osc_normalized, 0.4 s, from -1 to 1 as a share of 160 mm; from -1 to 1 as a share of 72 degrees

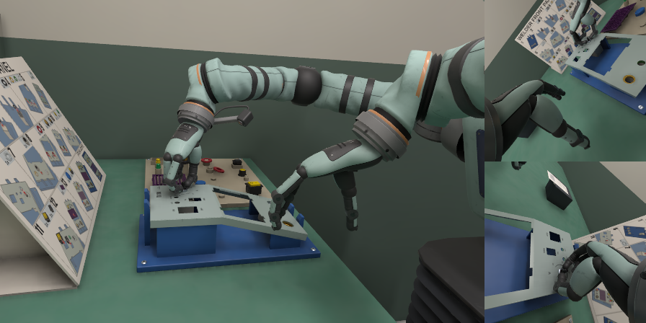R 673 -125 61, 1 1 -100, 58 82 1, 4, tips 15 26 90, 16 49 92, 5 37 58. L 504 57 97, 4 0 -100, -100 7 -4, 81, tips 13 10 103, 17 -88 105, 3 -88 105. Base. Camera 661 447 294, -15 -94 -29, -99 13 7

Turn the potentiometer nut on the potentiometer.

[0.001, -0.008, 0.002, 0.000, 0.002, -0.199, 1.00, 0.000, 0.014, -0.010, 0.000, -0.014, -0.016, 0.000, 0.006, -0.012, 0.000, 0.000, 0.000, 0.000, 0.000, 0.000, -1.00, 0.000, 0.000, 0.000, 0.000, 0.000, 0.000, 0.000, 0.000, 0.000, 0.000, 0.000, 0.000]
